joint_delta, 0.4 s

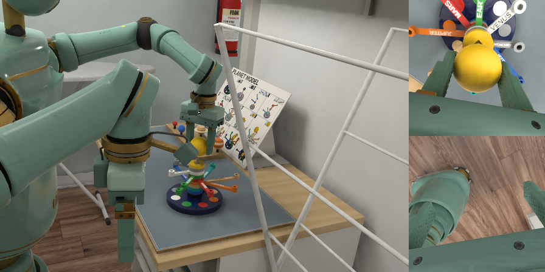R joints 139 88 -109 134 149 -128 93, 338 -367 245, 0 0 -100, 0 -100 0, 110. L joints 117 27 -109 96 131 -93 144, 518 114 173, -1 0 -100, -78 63 0, 51. Torso joints 253. Base. Camera 353 -890 601, 16 92 -36, 99 -15 7

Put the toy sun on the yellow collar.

L487492496506481516509490 B500500500
